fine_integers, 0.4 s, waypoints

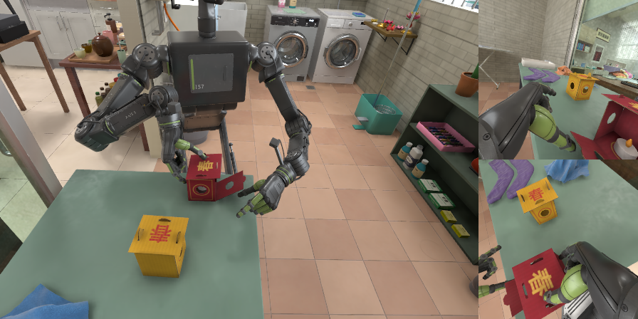R 431 -121 101, 25 66 -71, 46 -72 -51, 52, tips 15 1 125, 15 92 125, 6 43 74, -10 40 66, -21 39 60. L 558 -3 52, -6 -84 -54, -89 29 -36, 72, tips 15 13 123, 15 -106 123, 6 -44 74, -10 -40 66, -21 -39 60. Base. Camera 1010 -165 619, -73 24 -64, 26 96 6
43107,-12149,10120,-23741,-4790,-5301,5160,1522,126,12456,1467,9229,12509,608,4343,7420,-984,4024,6630,-2137,3912,5986,55768,-349,5219,11951,-20348,10644,7226,1493,1266,12279,1502,-10560,12349,636,-4359,7438,-971,-4036,6575,-2140,-3886,5959,0,0,0

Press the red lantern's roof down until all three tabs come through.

43135,-12183,10128,-23728,-4819,-5287,5094,1516,133,12459,1472,9229,12510,588,4322,7350,-986,4026,6637,-2108,3920,5987,54501,472,6581,12005,-20040,11403,7202,1502,1275,12326,1498,-10603,12414,637,-4361,7449,-980,-4054,6476,-2090,-3883,5871,12,53,2
